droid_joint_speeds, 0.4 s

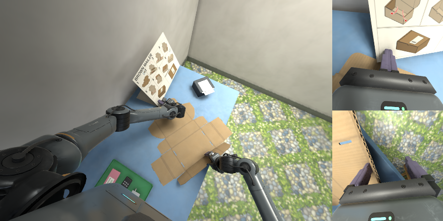R joints 16 42 -48 96 -67 -46 -40, 347 -229 812, 3 6 -100, -46 -89 -7, 94. L joints 37 13 -74 53 -1 -96 -48, 531 260 838, 20 80 -56, 97 -23 1, 0. Torso joints 566. Base. Camera 210 28 1673, 32 18 -93, 49 -87 0

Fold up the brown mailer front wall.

[0.00, 0.00, 0.00, 0.00, 0.00, 0.00, 0.00, 0.00, 0.00, 0.00, 0.00, 0.00, 0.00, 0.00, 0.00, 1.00, 0.000, 0.000, 0.000, 0.000]
